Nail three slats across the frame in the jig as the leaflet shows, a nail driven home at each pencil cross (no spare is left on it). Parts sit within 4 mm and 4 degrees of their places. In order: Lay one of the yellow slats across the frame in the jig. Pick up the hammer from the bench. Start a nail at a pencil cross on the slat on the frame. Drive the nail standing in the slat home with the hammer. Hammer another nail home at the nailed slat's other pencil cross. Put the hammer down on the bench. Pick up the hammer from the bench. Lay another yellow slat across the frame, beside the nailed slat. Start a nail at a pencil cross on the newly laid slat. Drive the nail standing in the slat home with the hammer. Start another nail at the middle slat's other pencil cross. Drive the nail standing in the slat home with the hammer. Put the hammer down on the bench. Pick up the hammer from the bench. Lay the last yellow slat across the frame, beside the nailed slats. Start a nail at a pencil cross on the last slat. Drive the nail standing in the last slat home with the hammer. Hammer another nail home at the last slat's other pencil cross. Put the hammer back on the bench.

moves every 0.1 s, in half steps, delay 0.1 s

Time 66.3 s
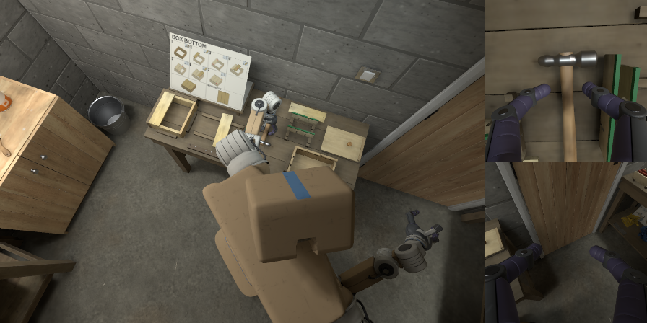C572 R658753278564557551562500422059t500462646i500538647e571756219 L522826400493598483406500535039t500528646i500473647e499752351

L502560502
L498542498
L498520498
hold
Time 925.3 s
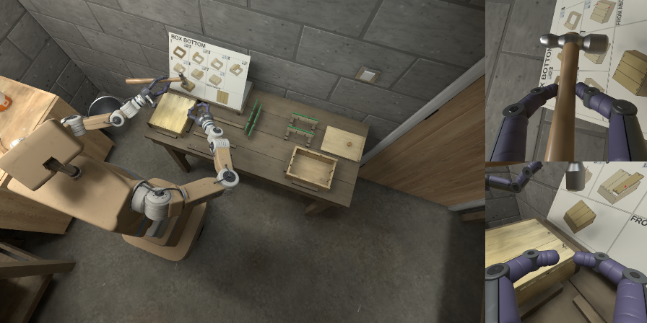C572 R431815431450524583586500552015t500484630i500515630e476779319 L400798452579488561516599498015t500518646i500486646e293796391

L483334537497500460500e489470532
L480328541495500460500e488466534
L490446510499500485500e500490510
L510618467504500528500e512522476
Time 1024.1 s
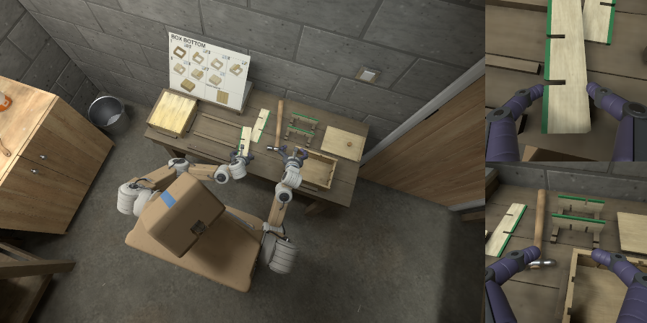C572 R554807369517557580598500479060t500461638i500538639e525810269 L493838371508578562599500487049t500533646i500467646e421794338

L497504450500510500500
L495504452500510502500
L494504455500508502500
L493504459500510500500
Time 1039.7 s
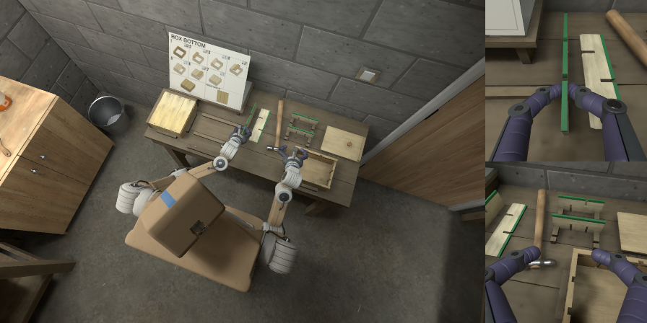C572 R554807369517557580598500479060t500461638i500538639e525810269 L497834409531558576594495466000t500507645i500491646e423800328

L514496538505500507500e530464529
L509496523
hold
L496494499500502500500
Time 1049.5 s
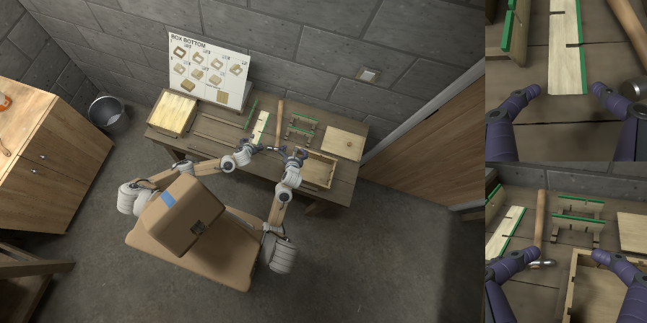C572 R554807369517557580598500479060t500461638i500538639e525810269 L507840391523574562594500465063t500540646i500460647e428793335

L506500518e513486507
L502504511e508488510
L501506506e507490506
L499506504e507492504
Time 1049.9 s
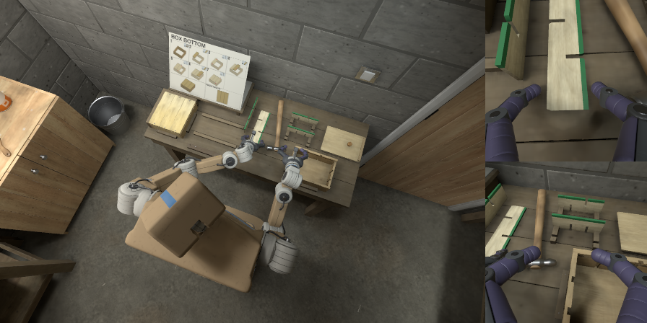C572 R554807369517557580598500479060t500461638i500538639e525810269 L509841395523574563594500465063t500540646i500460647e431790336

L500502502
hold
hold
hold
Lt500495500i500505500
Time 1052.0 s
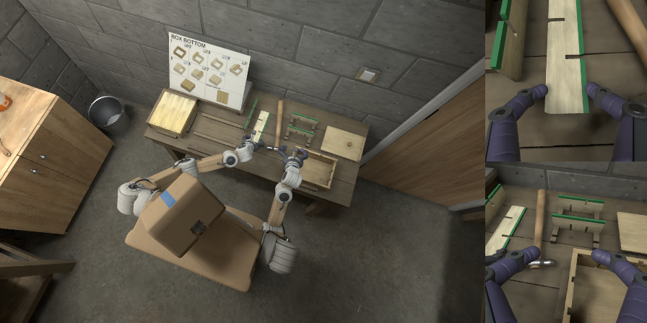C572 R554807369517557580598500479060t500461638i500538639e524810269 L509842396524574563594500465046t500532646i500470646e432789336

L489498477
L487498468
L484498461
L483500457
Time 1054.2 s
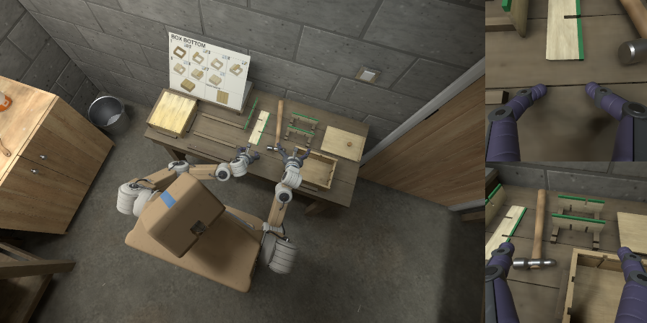C572 R554807369517557580598500479126t500426646i500574647e524810269 L503842379524574563594500465047t500532646i500468647e422796335

Rt500506500 L495456495i500492500
Rt500505500i500495500 L486428499i500494499
Rt500503500i500496500 L464424512504502499500
Rt500503500i500496500 L443436526507504497500t500501500i500500499
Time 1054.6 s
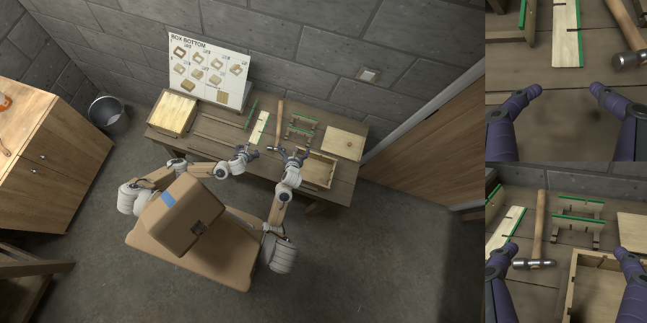C572 R554807369517557580598500479120t500432646i500568647e524810269 L501832379524574563594499465059t500538646i500461647e420795338

Ri500496500 L426446538509506496500i500501500
Rt500502500i500496500 L418456543509506496500
Rt500503500i500496500 L416458546511506496500
Ri500496500 L416458546511506496500
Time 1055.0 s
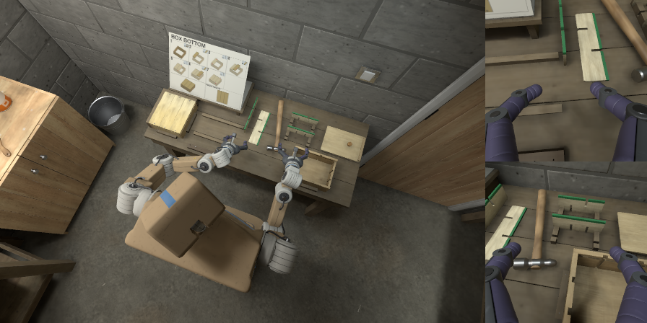C572 R554807369517557580598500479110t500436646i500562647e524810269 L483820389530568566591499460059t500538646i500462646e400796343

Rt500503500i500496500 L418458545509506496500
Rt500503500i500496500 L420460543509504496500
Ri500496500 L420458543512504494500
Rt500503500i500496500 L424456544512506494500
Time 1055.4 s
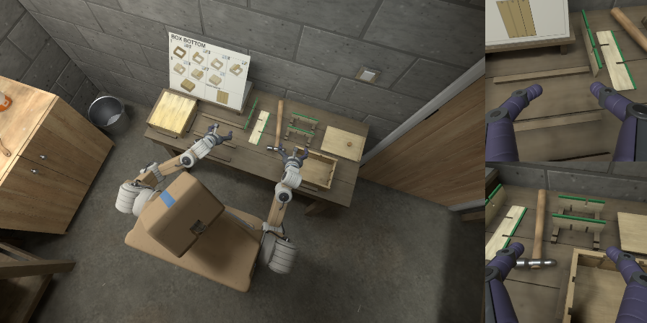C572 R554807369517557580598500479103t500439647i500558647e524810269 L467812398535564569590499456059t500538646i500462646e391802335

Rt500503500i500496500 L422458546511504496500
Rt500503500i500496500 L425466540511502498500
Rt500499500i500496500 L453482524
Rt500497500i500496500 L482494508
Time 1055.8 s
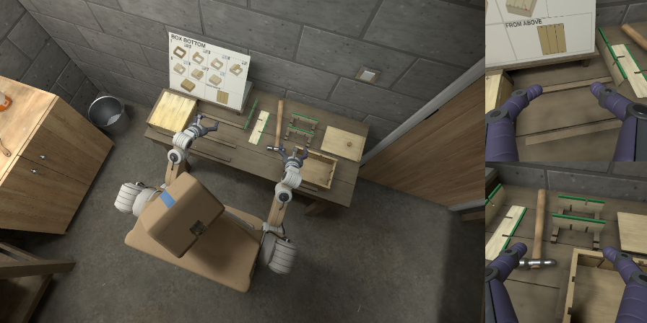C572 R554807369517557580598500479095t500443647i500554647e524810269 L452805406539558572588499452059t500538646i500462646e410810313

Ri500496500
Ri500496500
Ri500495500
Ri500495500
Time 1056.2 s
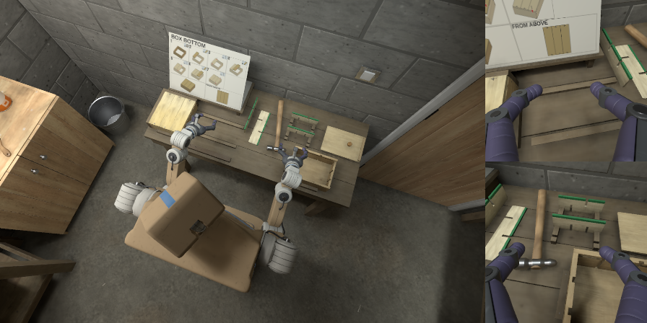C572 R554807369517557580598500479094t500440647i500550647e524810269 L450804407539557572588500453059t500538646i500462646e413810311

R500498498i500495500 L503496497
R503498497i500495500 L505496497
Ri500495500
Ri500495500
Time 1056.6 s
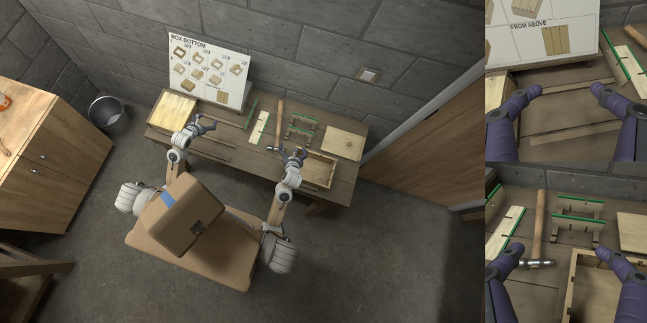C572 R555807369517557580598500479088t500439647i500544647e524810269 L451804407539557572588500453059t500538646i500462646e412810312

Ri500495500
Ri500495500
Ri500495500
Ri500495500 B500509500
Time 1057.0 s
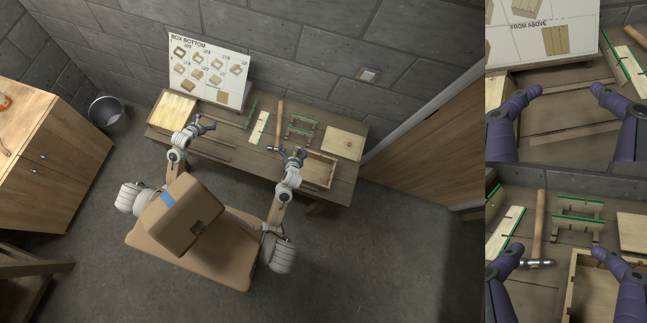C572 R555807369517557580598500479083t500439647i500538647e524810269 L451804407539557572588500453059t500538646i500462646e412810312

Ri500495500 B500523500
Ri500495500 B500535500
Ri500495500 B500537500
Ri500495500 B500529500
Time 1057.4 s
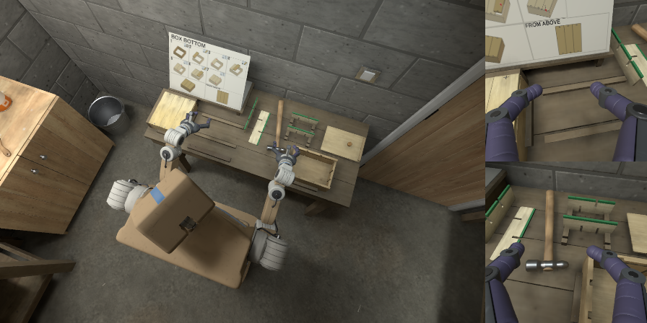C572 R544807373517557580598500479078t500439646i500533647e516810272 L441804411539557572588500453059t500538646i500462646e404810314

Ri500495500 B500515500
Ri500495500
Ri500494500
R500498498i500494500
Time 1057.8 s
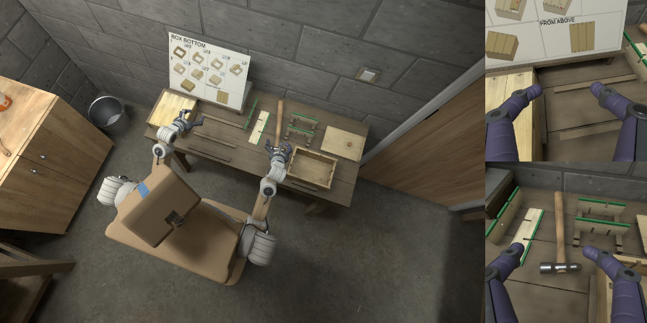C572 R539807375517557580598500479072t500439646i500528647e507810275 L436804412539557572588500453059t500538646i500462646e396810318

Ri500494500
Ri500494500
Ri500494500 L498498498
Ri500494500
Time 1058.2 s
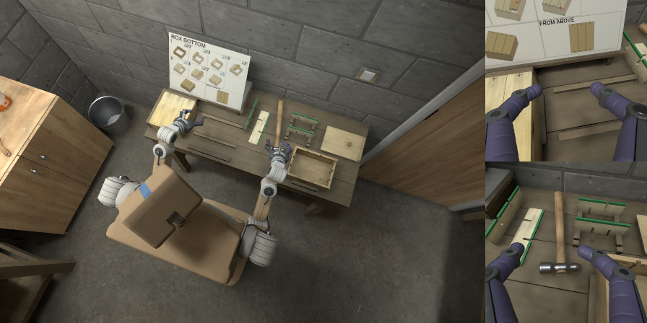C572 R539807375517557580598500479065t500439646i500521647e508810275 L436804413539557572588500453059t500538646i500462646e397810317

Ri500494500
Ri500494500
Ri500494500
Ri500494500
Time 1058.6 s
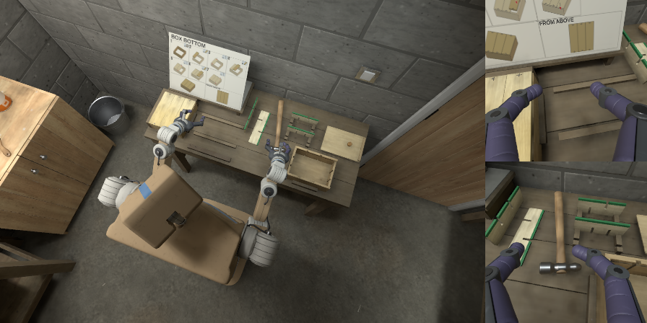C572 R539807375517557580598500479058t500439646i500514647e508810275 L436804412539557572588500453059t500538646i500462646e396810317

Ri500494500
Ri500494500
Ri500494500
Rt500513500i500495498
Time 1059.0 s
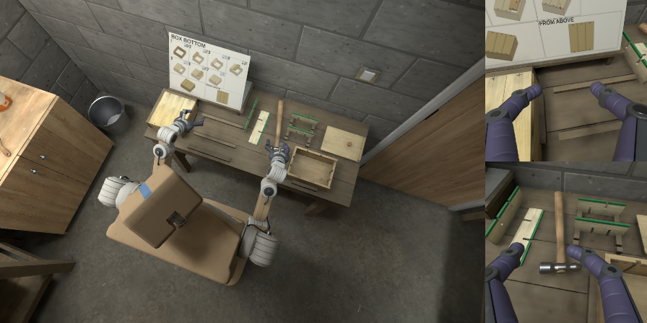C572 R539807375517557580598500479052t500439646i500507647e508810275 L436804412539557572588500453059t500538646i500462646e396810317

Rt500509500i500498500
Rt500511500i500499500
Rt500508499
hold
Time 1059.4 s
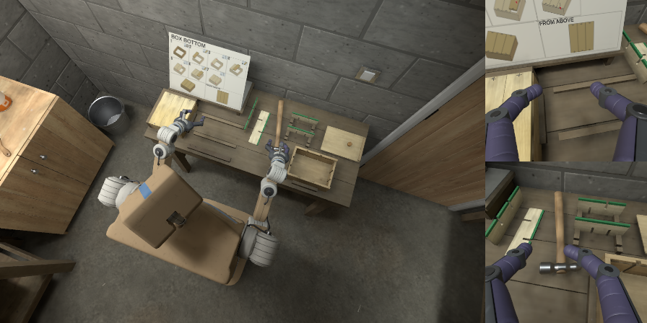C572 R539807375517557580598500479038t500450647i500505647e508810275 L436804412539557572588500453059t500538646i500462646e396810317

Rt500505500
Rt500505500
Rt500505500
Rt500505500
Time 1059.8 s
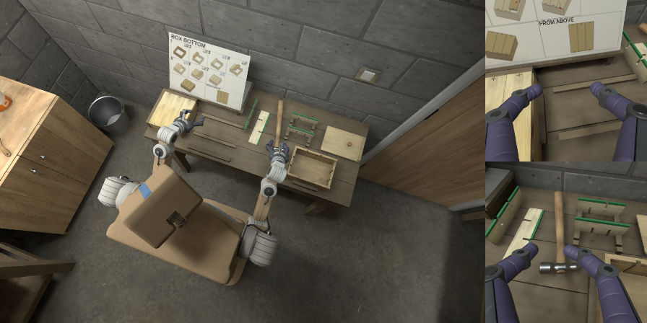C572 R539807375517557580598500479029t500459646i500504647e508810275 L436804412539557572588500453059t500538646i500462646e396810317

Rt500505500
Rt500505500
Rt500505500
Rt500505500
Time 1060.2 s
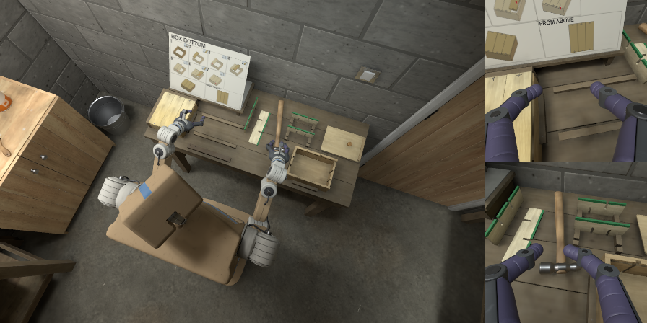C572 R539807375517557580598500479024t500464646i500504647e508810275 L436804412539557572588500453059t500538646i500462646e396810317

Rt500505500
Rt500505500
Rt500505500
Rt500505500
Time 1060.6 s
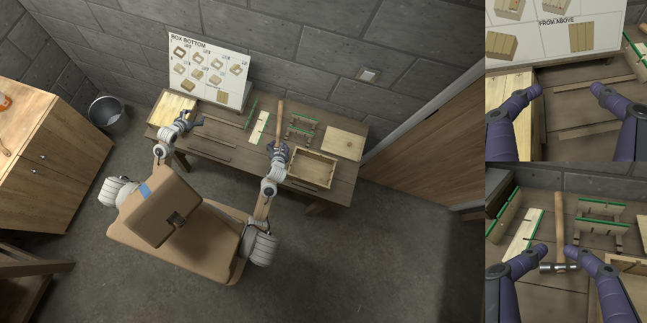C572 R539807375517557580598500479018t500470646i500504647e508810275 L436804412539557572588500453059t500538646i500462646e396810317

Rt500505500
Rt500505500
R486504509498502500500t500505500
R459520527493504503500t500505500
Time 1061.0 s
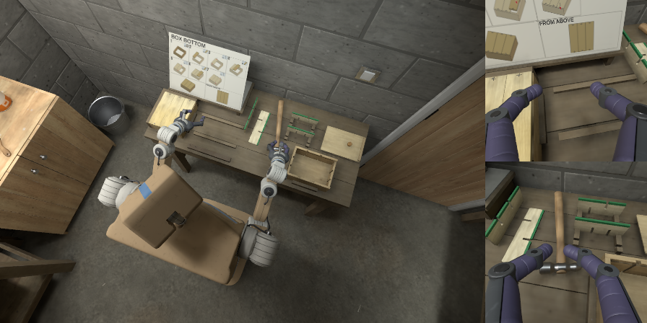C572 R539807375517557580598500479012t500476646i500504647e508810275 L436804412539557572588500453059t500538646i500462646e396810317

R442536538491508504500t500505500
R435542543489510502500t500505500
R433540540489510502500t500505500
R431538542489510504500t500505500
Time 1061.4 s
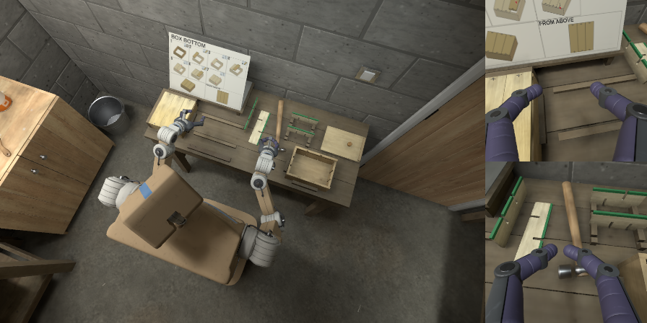C572 R527815384522563575596500472006t500482646i500504647e526807280 L436804412539557572588500453059t500538646i500462646e396810317

R443528532491506502500t500505500
R468512515496502501500t500505500
Rt500505500
Rt500505500
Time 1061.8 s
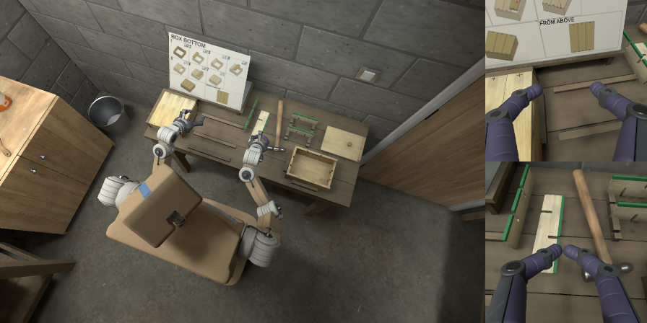C572 R518821390524567570595499468000t500488646i500504647e523802291 L436804413539557572588500453059t500538646i500462646e396810317

Rt500505500
R499506506t500506500
R497522524498504502500t500504498i500493497
R496534536495506503500i500493497
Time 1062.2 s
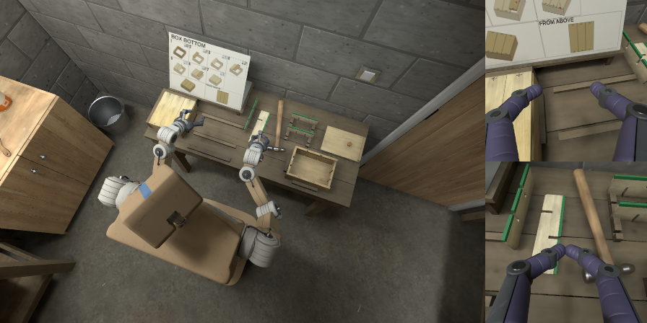C572 R518822391524567570595500468000t500492647i500506648e522802290 L436804412539557572588500453059t500538646i500462646e396810317

R497538540496504501500i500494497
R497538540496504501500t500504498i500494497
R496536536498504502500e477478530
R498530526498502502500e490482524
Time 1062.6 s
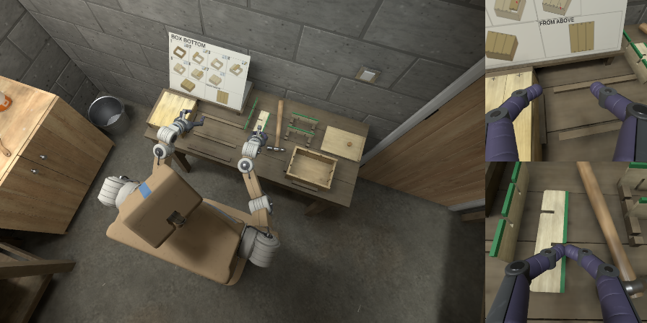C572 R517831400526570566593500464000t500491646i500504647e514799296 L436804413539557572588500453059t500538646i500462646e396810317

R500520516e498488516
R502516511e500492510
R503512507t500504499i500495498
R503512507t500503499
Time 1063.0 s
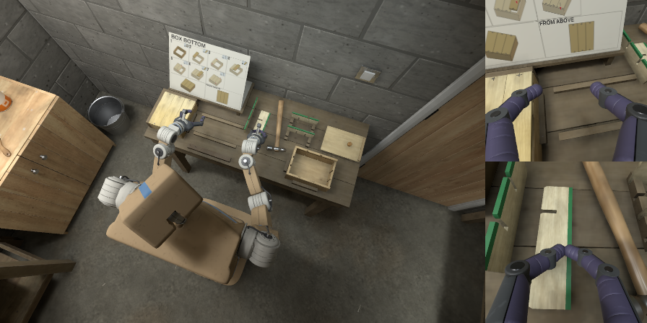C572 R517837404526571566593500464000t500492646i500504647e513797299 L436804412539557572588500453059t500538646i500462646e396810317

R503514507
R501512504t500503498e502492509
hold
Ri500496498
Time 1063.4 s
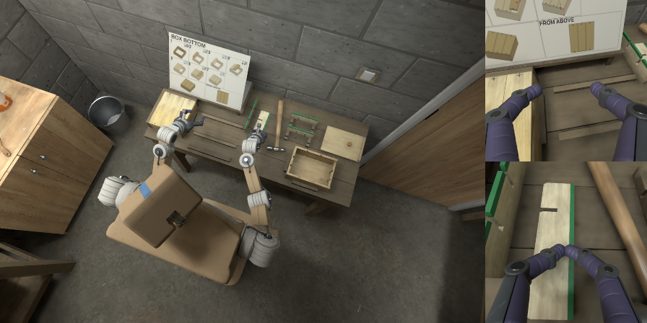C572 R518840406526571566593500464000t500491646i500504647e512795301 L436804413539557572588500453059t500538646i500462646e396810317

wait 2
Rt500503499
R500498498
hold
R500498498
R501500496
hold
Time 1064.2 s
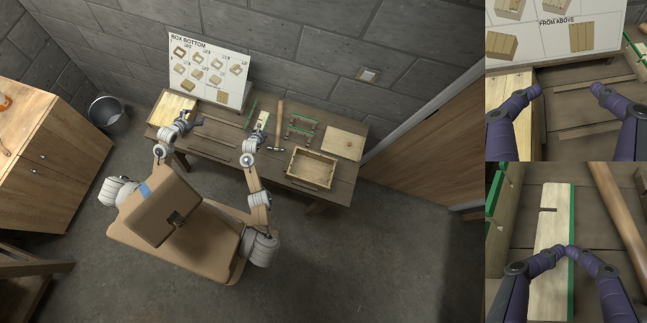C572 R518840406526571566593500464000t500491646i500505647e512795301 L436804412539557572588500453059t500538646i500462646e396810317

Rt500502499
R500498498
R500500498
R500500498i500497498
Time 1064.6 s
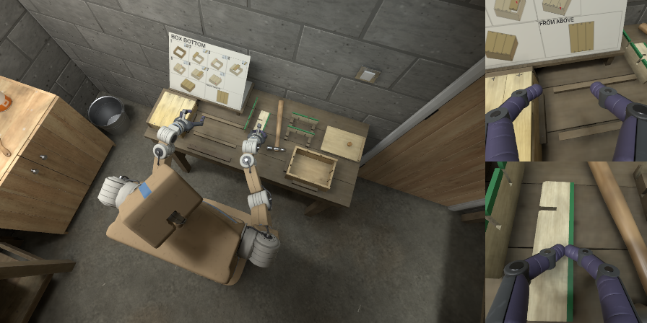C572 R518841406526571566593500464000t500491646i500504647e512795301 L436804412539557572588500453059t500538646i500462646e396810317

hold
R501500496t500507497i500491495
Rt500512494i500483491
R500500498t500513494i500482490
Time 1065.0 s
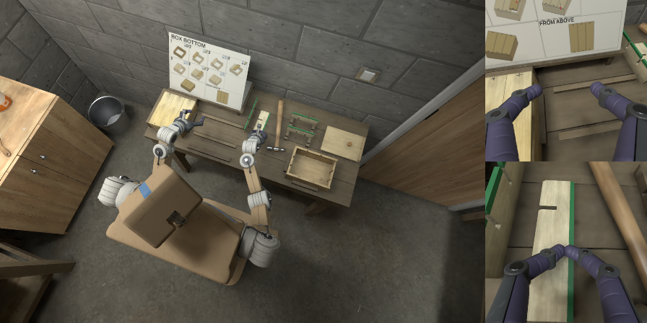C572 R518841406526571566593500464000t500492645i500504646e512795301 L436804412539557572588500453059t500538646i500462646e396810317

hold
R500500498t500508497i500487494
R500496498t500507497i500489495
Ri500488495
Rt500508497
R501498496
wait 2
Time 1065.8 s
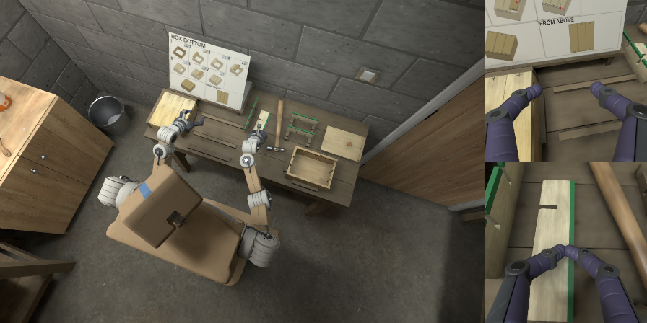C572 R518841406526571566593500464000t500492646i500504646e512795301 L436804413539557572588500453059t500538646i500462646e396810317

R499498494t500506498i500491496
R497498487
R494500482t500507497i500490495
R494500480t500508496i500488494
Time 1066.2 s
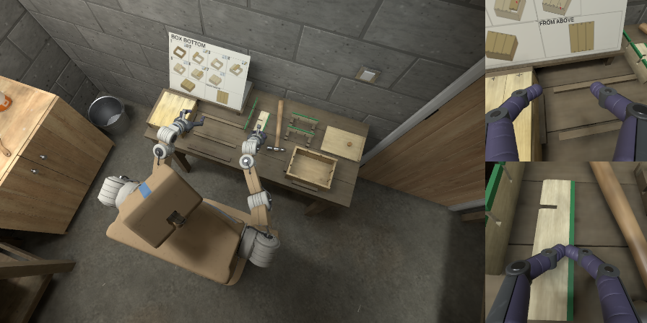C572 R517841405526571566593500464000t500492646i500504646e512796300 L436804413539557572588500453059t500538646i500462646e396810317

R494500480t500509496i500486493
R494500480t500511495i500484492
R494500480t500512495i500482491
R494500480t500513494i500481490
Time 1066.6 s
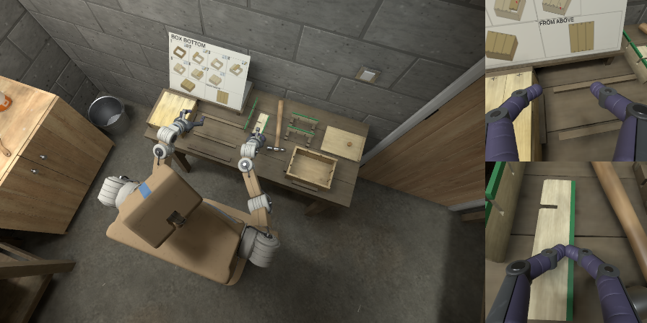C572 R516841401526571566593500464000t500493646i500504646e513799297 L436804412539557572588500453059t500538646i500462646e396810317

R495500485
hold
hold
hold
R497500487
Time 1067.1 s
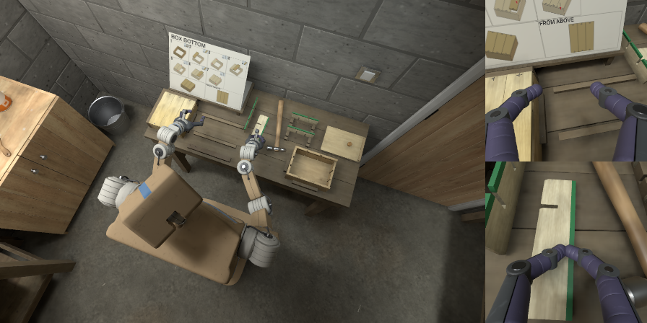C572 R515841399526571566593500464000t500493646i500504646e513800295 L436804412539557572588500453059t500538646i500462646e396810317

R491500469
R485500458
R484500455
R484500455
